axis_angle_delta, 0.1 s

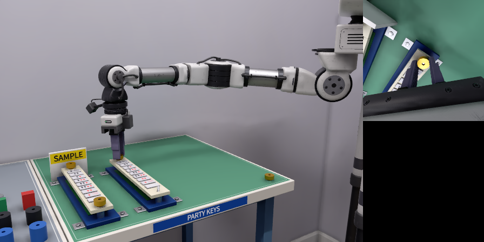R 791 383 874, -3 1 -100, 22 -98 -1, 24. Base. Camera 239 1177 1186, 39 -89 -22, -92 -40 -1

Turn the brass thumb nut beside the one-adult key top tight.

position: 0.1 0.0 0.0; rotation: -0.05 0.00 -1.00 28.3; gripper: 0.0
base: 0.0 0.0 0.0
